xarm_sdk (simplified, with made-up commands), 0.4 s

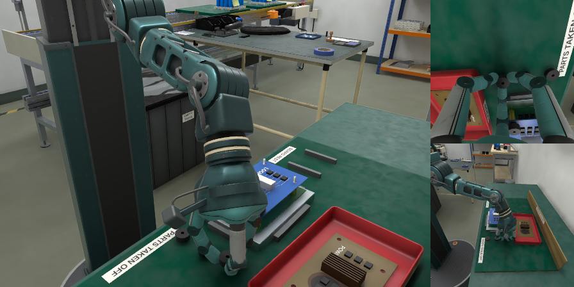R 533 -14 43, 1 0 -100, -93 36 -1, 19, tips 0 -17 152, 16 9 152, -15 9 151. Base. Camera 849 -243 428, -75 49 -46, 55 84 0
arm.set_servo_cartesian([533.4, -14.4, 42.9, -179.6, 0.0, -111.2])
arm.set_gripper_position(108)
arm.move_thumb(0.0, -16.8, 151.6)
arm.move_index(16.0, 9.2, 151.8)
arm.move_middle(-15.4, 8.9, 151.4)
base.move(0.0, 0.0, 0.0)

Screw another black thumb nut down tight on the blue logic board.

arm.set_servo_cartesian([531.7, -7.6, 96.8, -179.9, 0.2, -121.5])
arm.set_gripper_position(24)
arm.move_thumb(0.0, -5.7, 145.9)
arm.move_index(0.6, 0.6, 143.2)
arm.move_middle(-0.8, 0.7, 143.0)
